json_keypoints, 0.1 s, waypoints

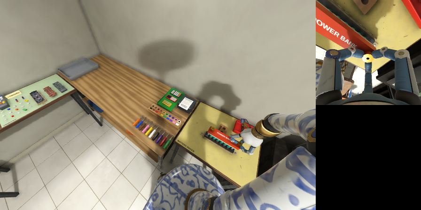R 449 -57 888, 0 0 -100, 15 -99 0, 21, tips 0 -20 132, 15 9 132, -16 9 132. Base. Camera 2 196 1505, 51 38 -77, 59 -81 0
{"arm": {"points": [448.8, -57.5, 1008.4, 446.1, -37.3, 888.4, 452.3, -77.5, 888.4], "thumb": [0.0, -19.7, 131.9], "index": [15.1, 8.7, 132.1], "middle": [-15.6, 8.9, 131.8]}, "base": [0.0, 0.0, 0.000]}

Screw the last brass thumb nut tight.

{"arm": {"points": [448.5, -56.0, 1008.6, 455.9, -44.9, 888.6, 441.8, -67.4, 888.6], "thumb": [0.0, -14.0, 128.8], "index": [7.3, 3.8, 127.0], "middle": [-8.6, 0.9, 126.8]}, "base": [0.2, 0.8, 0.001]}
